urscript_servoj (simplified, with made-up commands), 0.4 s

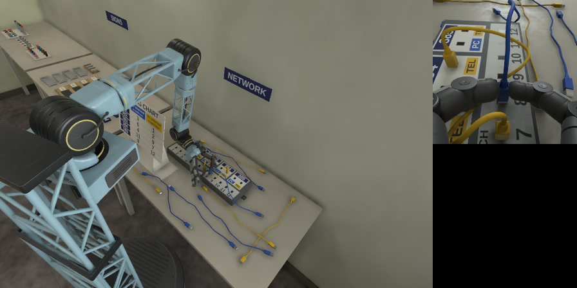R joints 10 82 9 99 102 -75 93, 508 -246 72, -33 -85 -40, -93 36 0, 8, tips 0 -18 157, 30 95 176, 0 13 159, -30 105 172. Torso joints 772. Base. Camera -250 -558 1050, 68 26 -69, 41 -91 6
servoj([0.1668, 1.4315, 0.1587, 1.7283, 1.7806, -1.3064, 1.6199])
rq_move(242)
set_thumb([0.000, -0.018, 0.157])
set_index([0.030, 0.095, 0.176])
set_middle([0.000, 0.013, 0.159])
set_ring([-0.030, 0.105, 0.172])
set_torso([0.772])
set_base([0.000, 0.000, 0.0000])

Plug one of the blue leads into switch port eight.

servoj([0.1656, 1.4577, 0.1537, 1.7062, 1.7762, -1.3021, 1.6239])
rq_move(255)
set_thumb([0.000, -0.003, 0.149])
set_middle([0.000, -0.011, 0.144])
set_ring([-0.030, 0.107, 0.171])
set_base([0.000, 0.000, -0.0001])
